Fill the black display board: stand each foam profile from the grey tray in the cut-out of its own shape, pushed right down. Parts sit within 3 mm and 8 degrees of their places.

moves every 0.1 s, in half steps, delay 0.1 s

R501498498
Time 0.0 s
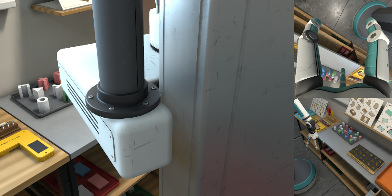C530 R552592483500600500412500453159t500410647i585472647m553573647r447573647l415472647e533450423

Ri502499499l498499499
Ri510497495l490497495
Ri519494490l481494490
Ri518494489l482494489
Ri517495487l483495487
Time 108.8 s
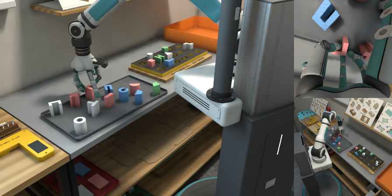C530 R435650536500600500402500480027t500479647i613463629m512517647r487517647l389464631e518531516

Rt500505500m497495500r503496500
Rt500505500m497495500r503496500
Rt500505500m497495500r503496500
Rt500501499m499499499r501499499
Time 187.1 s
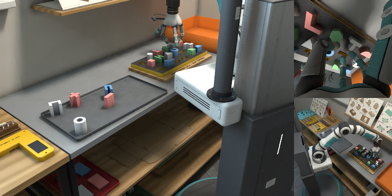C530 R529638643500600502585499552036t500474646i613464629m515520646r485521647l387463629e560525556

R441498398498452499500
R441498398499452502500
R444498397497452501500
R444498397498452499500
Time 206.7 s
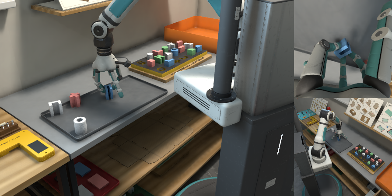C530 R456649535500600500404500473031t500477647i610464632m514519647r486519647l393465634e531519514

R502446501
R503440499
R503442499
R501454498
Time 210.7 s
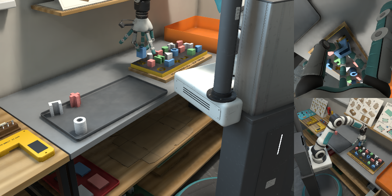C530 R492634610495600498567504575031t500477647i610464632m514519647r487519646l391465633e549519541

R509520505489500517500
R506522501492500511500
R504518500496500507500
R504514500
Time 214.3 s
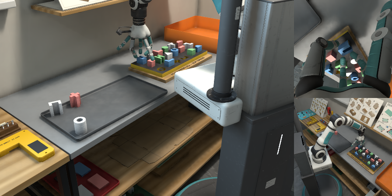C530 R487639603499600502562499578044t500470647i611464631m517524647r483524646l389464631e545520539

R435492410498478499500
R429496405500476500500
R425496403500476500500
R427498404497476501500
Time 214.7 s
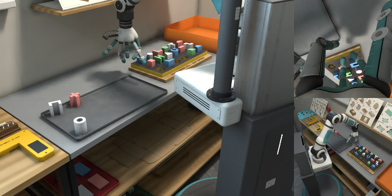C530 R473638585500600502549499587044t500470647i611464631m517524647r483524646l387463629e541519533

R427500404497476501500
R427498404499478502500
R428496402499478502500
R428498402499476502500
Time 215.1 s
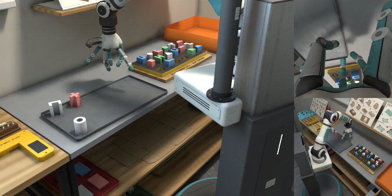C530 R455638561500600501531499595044t500470647i611464630m517524647r483524646l387463629e533520523

R427500404500476500500
R427502404498476499500
R428504402497476501500
R429508405499478502500
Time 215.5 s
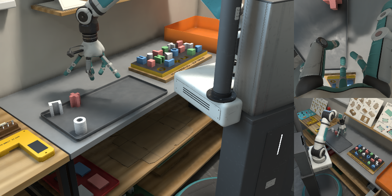C530 R438639539501600501513499599044t500470647i611464630m517524647r483524646l387463629e524525515

R436510413499480502500
R447512426499482502500
R462510448499486502500
R477506467499492502500
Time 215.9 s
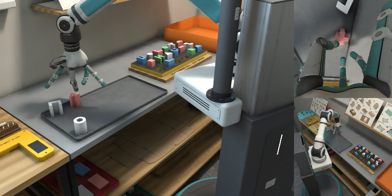C530 R427642524500600501500499600044t500470647i611464630m517524647r483524646l387463629e517531510

R491502484
hold
hold
hold
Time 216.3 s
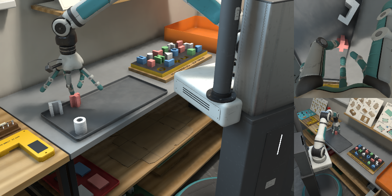C530 R424643521500600500498500600044t500470647i611464630m517524647r483524646l387463629e515533509

R503504499500498500500
R503512499
R503522499
R503528499
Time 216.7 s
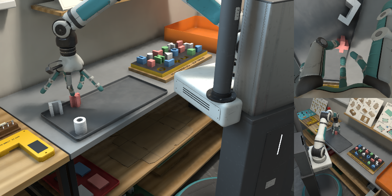C530 R424646521500600500497500600044t500470647i611464630m517524647r483524646l387463629e514534509

R503524499
R503516499
hold
R503500499
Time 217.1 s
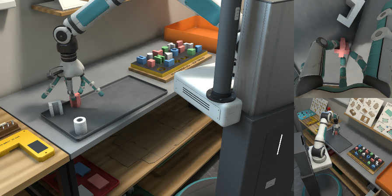C530 R425650521500600500497500600044t500470647i611464630m517524647r483524646l387463629e512536509

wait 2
Rt500504500i501500499m498497500r502498500
Rt500505500m497495500r503496500
Rt500505500
Rt500505500i502499498m497495500r503496500
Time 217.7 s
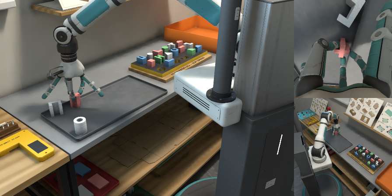C530 R425650521500600500497500600037t500474647i610464631m515521647r484522646l387463629e512536509

Rt500505500m497495500r503496500
Rt500502499m499498499r500499500l501500501
Rt500502498i500500499m499498498r500499499l503501503
Ri499500500m499499498l504501504
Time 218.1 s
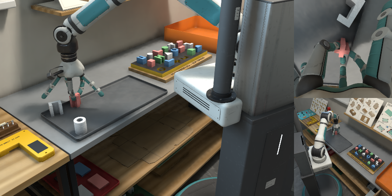C530 R425650521500600500497500600034t500476647i611464631m514519648r485520647l387463629e512536509

R503494499r501499499
R503482499i501500499
R502466501
R502450501
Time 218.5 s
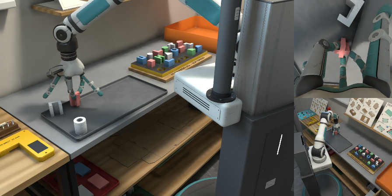C530 R425648521500600500497500600034t500476646i607465635m514520647r485520647l391464632e513535509

R503440499
R503438499
R503446499
R503462499
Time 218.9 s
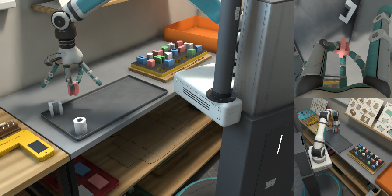C530 R425634521500600500497500600034t500476646i607466635m514520647r485520647l391464633e518530508

R503478499
R503490499
hold
hold
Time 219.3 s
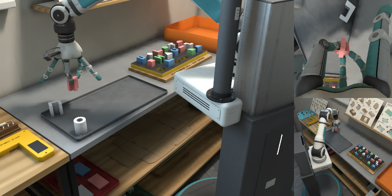C530 R425631521500600500497500600033t500476646i607466635m514520647r485520647l391464633e518529508

R514496508500504500500
R528494520500508500500
R549490535500516500500
R567490549498524499500
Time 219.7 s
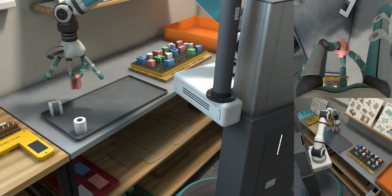C530 R428631524500600500502500600033t500476646i607466635m514520646r485520647l391464633e520527509

R582488562498530499500
R592490570500534500500
R595494572501536498500
R595496572499536497500
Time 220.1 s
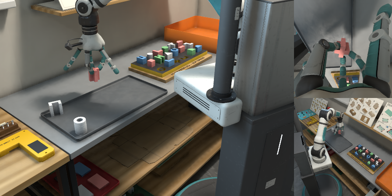C530 R449629541500600499529501596033t500476646i607466635m514520646r485520647l391464633e534517514

R595496572499536497500
R595496572501536498500
R595498572501536498500
R595498572501534498500
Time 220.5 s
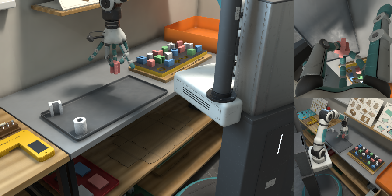C530 R467629555501600498552501586033t500476646i607466635m514520646r485520647l391464633e543513518

R594498574501534498500
R594498574501536498500
R595498572501536498500
R595498572501534498500
